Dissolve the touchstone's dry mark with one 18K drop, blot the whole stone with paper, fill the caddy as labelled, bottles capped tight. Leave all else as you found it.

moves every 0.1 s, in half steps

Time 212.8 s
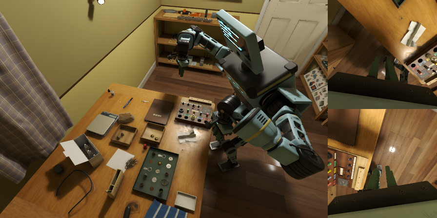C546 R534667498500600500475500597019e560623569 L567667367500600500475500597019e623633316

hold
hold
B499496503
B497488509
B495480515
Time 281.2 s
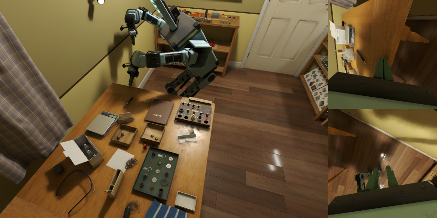C546 R435668621500600500466500594023e452625694 L435703514476564427520577561001e486635494

hold
hold
L498496496
L497490492
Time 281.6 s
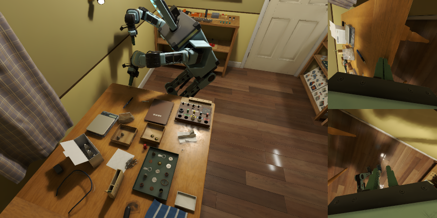C546 R435668621500600500466500594023e452625694 L435703514476564427520577561001e486635494

L494482483
L494474478
L499464475503496500500
Re500500500 L508454477508492497500e521468475
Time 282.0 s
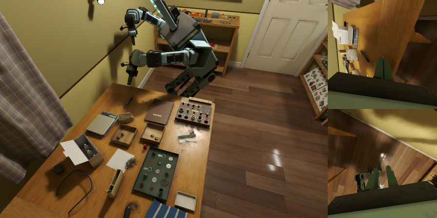C546 R435668621500600500466500594023e452625694 L434697510477565427519576562001e488632490

L521446481514488497500e528444477
L535442483520484497500e535444469
L559456476525480496500e548462446
L581476467530476498500
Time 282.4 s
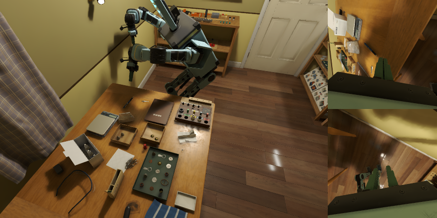C546 R435667621500600500466500594023e452625695 L442686505487575435513566574001e496621482

L599494459534474499500
L606502455534472499500
L613506453535472498500
L613506453537472499500e622520415
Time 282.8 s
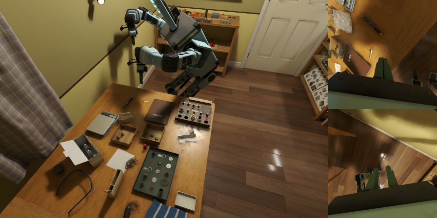C546 R435668621500600500466500594023e452625695 L461685497497588452500548588001e516623462

L613506453535470500500
L613506453535470503500
L610504450536472506500
L609504449536472509500
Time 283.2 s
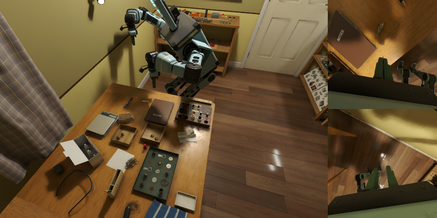C546 R435668621500600500466500594023e452625695 L488686485502598480477520595001e548631448

L608504450534470510500
L605502450533470512500
L603502449533472512500
L606502449533472512500e664564556
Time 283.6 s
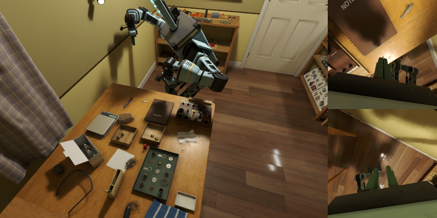C546 R435668621500600500466500594023e452625695 L511686474494600506456492589001e588647450

L606500452530472515500e648558577
L605500453529472519500e638544592
L606498455527472520500e622538601
L606498455526472522500
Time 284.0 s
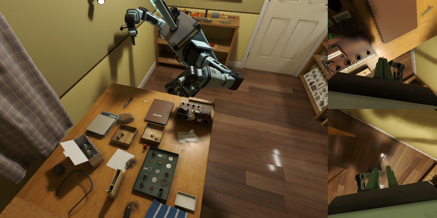C546 R435668621500600500466500594023e452625695 L534685464477594525442466574001e618657469

L602498456525472523500e583518601
L602500456526472522500
L591502459523474519500
L574512465519478518500
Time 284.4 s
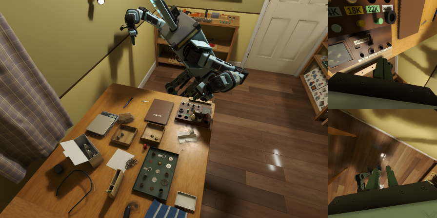C546 R435668621500600500466500594023e452625695 L555685454456583535436444553001e632661488

L550524476513484515500
L531530485510488512500e511510527
L515524493507492507500e509496517
L508516494503494503500e507488510
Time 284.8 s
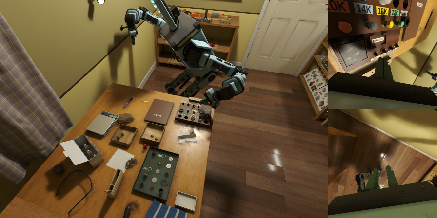C546 R435667621500600500466500594023e452625695 L563690450445575537438434542001e635663494

Le503492503
hold
L500500500
hold
L500502500
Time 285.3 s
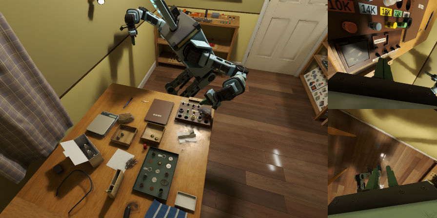C546 R435668621500600500466500594023e452625694 L564691450444575536437433540001e635663495

L497506500
L496508499
L496512499
L499514499
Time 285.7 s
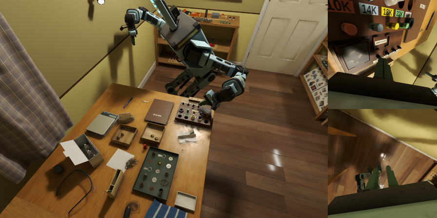C546 R435668621500600500466500594023e452625694 L563693450444575536437433540001e635663495

L500514500
L500512500
L500510500
L500508500
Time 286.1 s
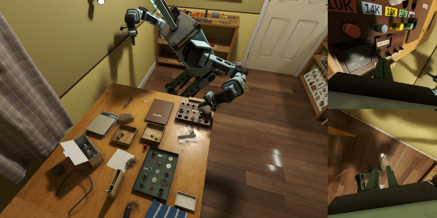C546 R435668621500600500466500594023e452625694 L563695450444575536437433540001e635664495

hold
hold
hold
L501500499500500500510
L501500499500500500509
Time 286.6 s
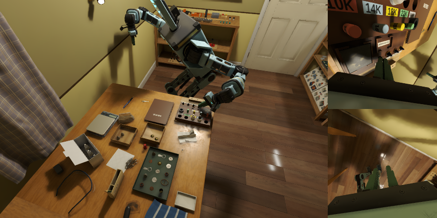C546 R435668621500600500466500594023e452625694 L563696450444574536437433540009e635664495

hold
hold
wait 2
L500498500
L501496499
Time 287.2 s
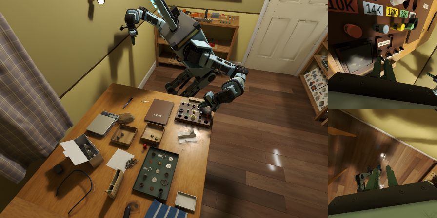C546 R435668621500600500466500594023e452625694 L563696449444574536437433540009e635664495

L506494497
L507490496
L508488494
L513486493
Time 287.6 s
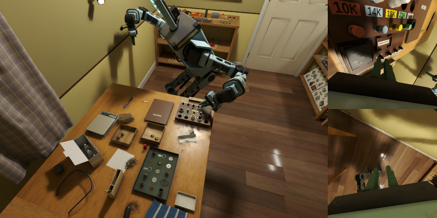C546 R435668621500600500466500594023e452625694 L565694448444574536437433540009e635663495

L511488494
hold
L500498500
hold
L500500500
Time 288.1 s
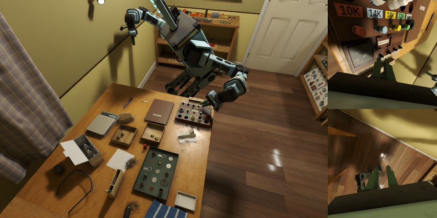C546 R435668621500600500466500594023e452625694 L566692448444574536437433540009e635662495

R500496500 L500498500
R500488500e494510497 L500488500e507460501
R501476499e490510496 L500476500e511426500
R500464500e493498496 L500464500499500501500e513414498
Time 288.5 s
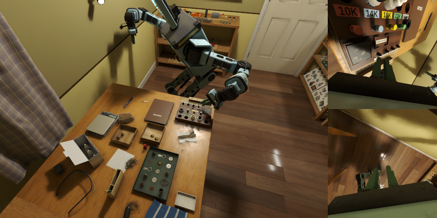C546 R435665621500600500466500594023e451626694 L566689448444574536437433540009e637654494

R500454500e496486496 L501456499e510414498
R501448501500500500500e496484493 L501448499e507416496
R500448500e496478493 L500448500e504424496
R499456499e498474493 L499454499e504436496
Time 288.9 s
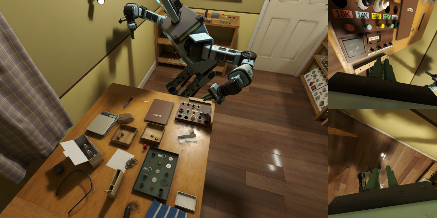C546 R435652621499600500466500594023e450622692 L566678448443574536438433541009e638636494

R501456499e500472494 L500456500e504438496
R501454499e500470494 L500454500e503440497
R500464500e500476497 L500462500e503452497
R500462500e500476497 L500460500e503452497
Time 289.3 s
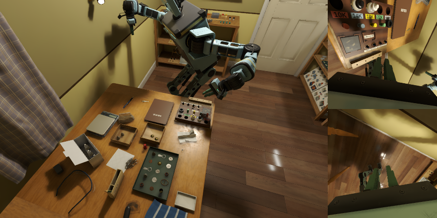C546 R435643621499600500466500594023e450616691 L566669448443574536438433540009e639624493

R500458500499500501500e501470496 L500460500e503448497
R500460500e501470496 L500460500e503448497
R500462500e501472496 L500460500e503450497
R500462500e500472494 L500462500e503452497
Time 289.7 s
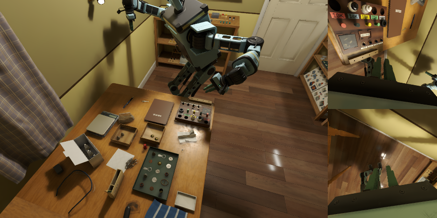C546 R435634621499600499466500594023e450610690 L566660448443574536438433540009e640613493

R500462500e501474493 L499464499e503454497
R500466500e503474494 L500466500e504456496
R500464500e503472494 L500462500e504448496
R500466500e504474493 L500462500e504444496
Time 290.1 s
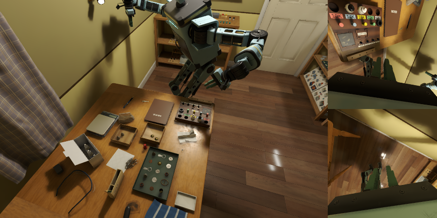C546 R435627621499600499466500594023e451604689 L566653448443574536438433540009e640602492

R500476500501500499500e504480493 L500472500e504448493
R500488500e503492494 L500486500e501458493
R499500499e500504494 Le498474496
Re497512494
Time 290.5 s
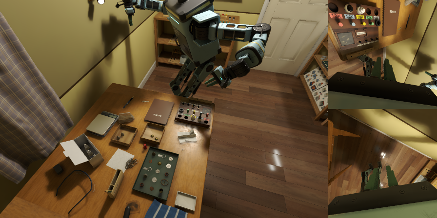C546 R435625621500600500466500594023e451603688 L565649448443574536438433540009e641593490

R500496500500500500500 L500496500500500500500
hold
hold
hold
B498502498
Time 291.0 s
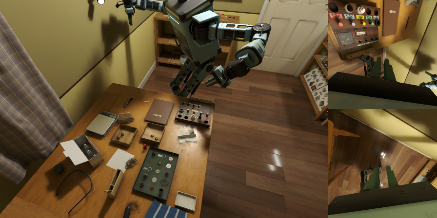C546 R435624621500600500466500594023e451603688 L566649448444574536438433540009e640593490

B496504496
B494507494
B492510492
B490512490
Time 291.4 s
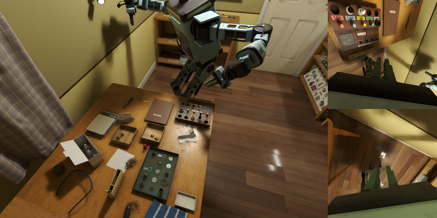C546 R438624622500600500467500594023e456603688 L566649446444574537438433541009e642593487

B488514488
L503500500 B487517486
B484520483
B482522481
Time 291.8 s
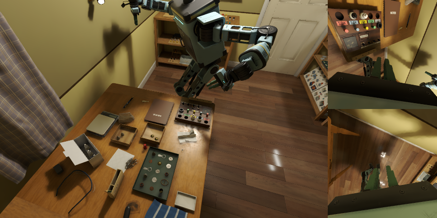C546 R447625622500600500471500596023e468603687 L568649441446574539440433544009e645593479

B481524480
B479525478
B477528476
B476530475
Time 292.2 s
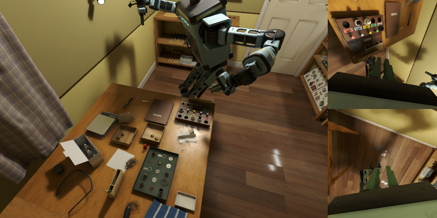C546 R459624622500600500477500597023e486603686 L569649435448574543443433547009e649593466

B475532474
B473533472
B472534470
L500500500 B472536469
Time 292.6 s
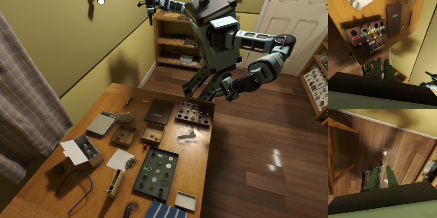C546 R480624620500600500486500599023e510603682 L572649423452574547447433552009e654593450

B471537469
B470538468
B469539467
B468540466
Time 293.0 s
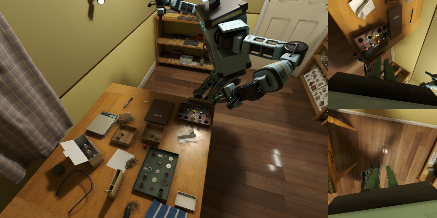C546 R497624617500600500494500600023e536603675 L572649413457574551452433557009e657593430

B467541466
B467541465
B468541465
B467542465
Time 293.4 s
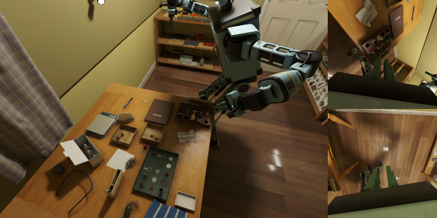C546 R522624611500600500506500600023e563603665 L572649399463574556459433562009e658593408

B467542465
B468541465
B468541465
B468540466
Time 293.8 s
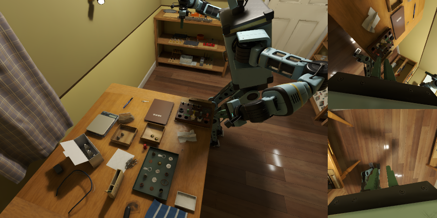C546 R543624602500600500517500599023e590603652 L571649386469574560466433566009e657593387

B468539467
B469538468
B470537469
B471536469
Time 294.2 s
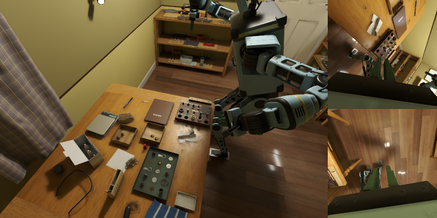C546 R562624592500600500526500597023e613603637 L568649375475574562472433569009e654593367

B472535470
B474534472
B475532473
B476530475
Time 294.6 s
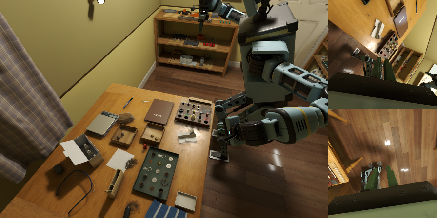C546 R575624583500600500533500594023e632603622 L565649366480574564478433571009e649593349

B478527477
B479526478
B480524479
B482521481
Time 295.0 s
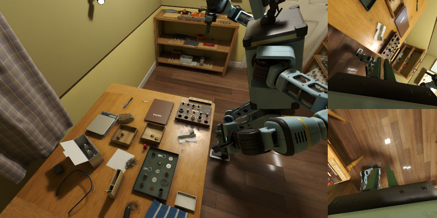C546 R588624573500600500541500591023e646603610 L562649357485574565483433572009e645593336

B484519484
B487517486
B488515488
B490512489
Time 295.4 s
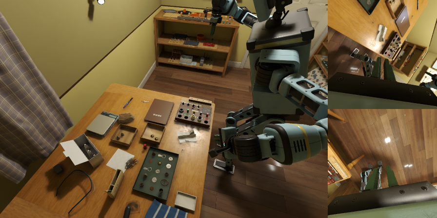C546 R596624567500600501545500589023e655603601 L559649352488574566487433573009e642593327

B492509492
B494507494
B496504496
hold
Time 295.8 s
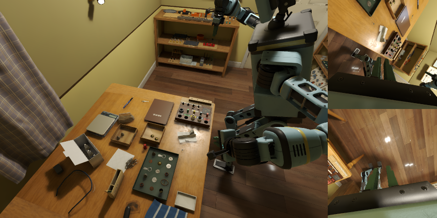C546 R599624564500600501546500589023e659603597 L558649350489574566488433573009e640593324

B500502499
B500504498
B499506496
B498509494
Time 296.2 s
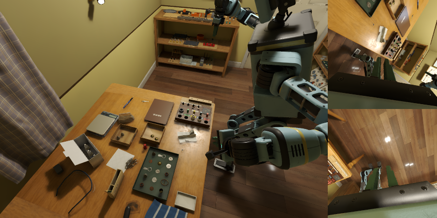C546 R599624564500600500547500588023e660603596 L557649350489574566488433573009e639593323

B497512492
B497514490
B496516488
B496519487
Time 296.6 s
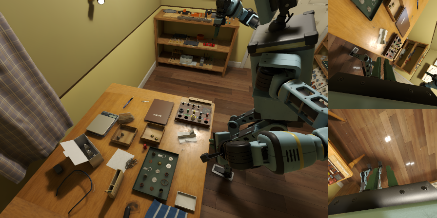C546 R601624559500600500550500587023e662603590 L552649347491574567491433574009e633593318

B495522485
B495524484
B495526482
B495528481
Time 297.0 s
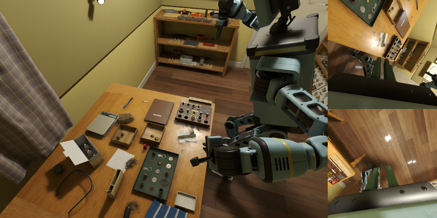C546 R603624553500600500553500585023e666603580 L546649343494574567494433574009e624593309

B494529480
B494531479
B493533477
B493535476
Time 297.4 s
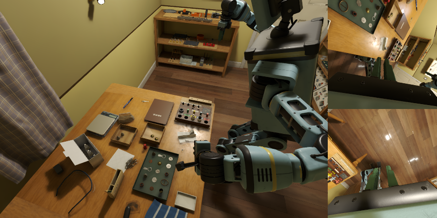C546 R605624544500600500558500581023e670603566 L535649338498574567498433574009e611593299

B493536475
B493537474
B492538473
B492539473
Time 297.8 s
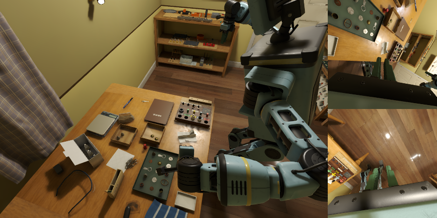C546 R607624532500600500565500576023e674603550 L520649333504574567505433574009e594593288

B492540473
B492540473
B493540473
B493540472
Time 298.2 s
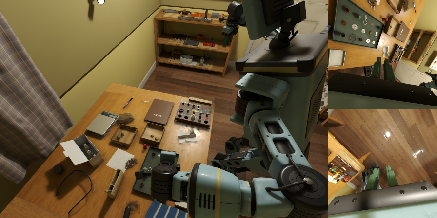C546 R609624519500600501571500570023e676603532 L505649328510574566511433573009e575593278

B492540472
B492540472
B492540473
B492539473
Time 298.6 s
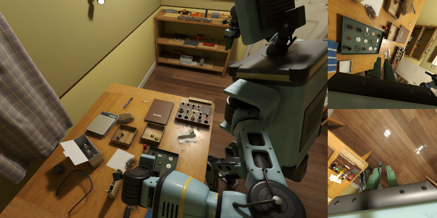C546 R609624508500600501576500565023e677603514 L492649325514574566516433572009e555593269

B492538473
B493537474
B493536476
B493535476
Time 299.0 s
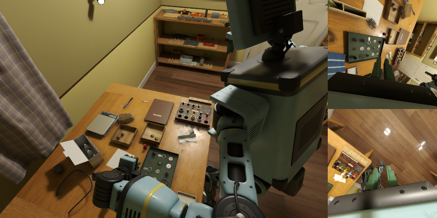C546 R608624496500600501581500559023e677603497 L477649323520574564522433571009e536593262

B493534476
B494532478
B494530480
B494528481
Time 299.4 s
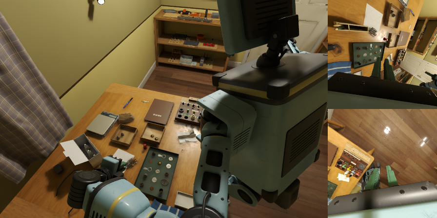C546 R607624485500600501585500552023e675603482 L462649322525574563527433569009e519593258

B495526482
B496524483
B496522485
B496519487
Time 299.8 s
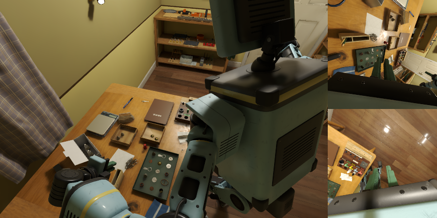C546 R605624478500600501588500548023e674603471 L453649323528574561531433567009e506593255

B496517488
B496515489
B497512491
B498509494
